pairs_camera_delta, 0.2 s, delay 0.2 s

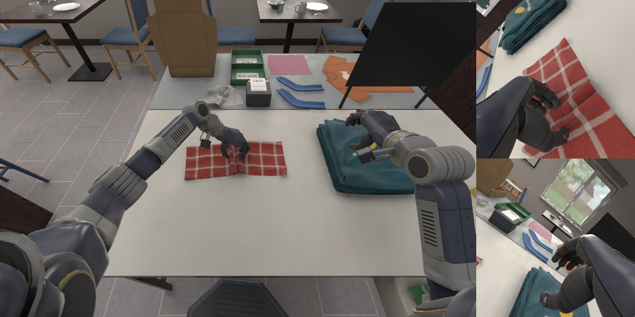R 329 -71 573, -2 14 99, -5 -99 14, 52, tips 15 13 124, 21 80 125, 4 80 125, -13 81 122, -28 83 109. L -16 -11 778, 1 61 79, -100 6 -3, 41, tips 15 -22 124, 21 -75 125, 4 -80 125, -13 -75 122, -28 -77 109. Base. Head 5 52. Camera 1431, 0 -61 -79

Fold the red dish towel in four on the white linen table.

R: position x=+0 y=+0 z=+0 thumb thumb_x=+0 thumb_y=+0 thumb_z=+0 index index_x=+0 index_y=+0 index_z=+0 middle middle_x=+0 middle_y=+0 middle_z=+0 ring ring_x=+0 ring_y=+0 ring_z=+0 little little_x=+0 little_y=+0 little_z=+0 | L: position x=-32 y=-15 z=-27 rotation rx=+0.0 ry=-0.7 rz=-0.8 grip=+19 thumb thumb_x=+0 thumb_y=+12 thumb_z=+1 index index_x=+0 index_y=-8 index_z=+0 middle middle_x=+0 middle_y=-3 middle_z=+1 ring ring_x=+0 ring_y=-9 ring_z=+0 little little_x=+0 little_y=-8 little_z=+0 | base forward=+0 left=+0 turn_left=+0.0
